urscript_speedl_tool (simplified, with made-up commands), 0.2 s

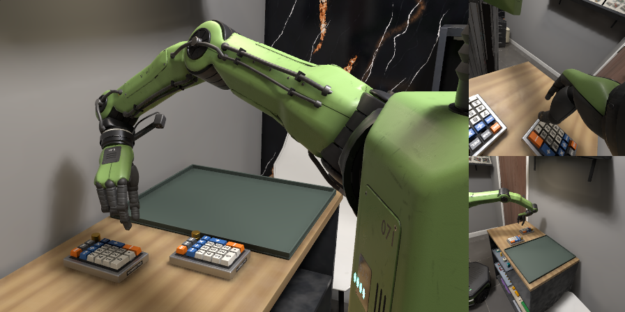R -188 381 802, 20 97 -11, -10 -9 -99, 18, tips 15 24 124, 15 70 125, 7 44 74, -10 40 66. Base. Camera 500, 0 31 95, 100 -1 0

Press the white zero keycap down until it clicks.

halt
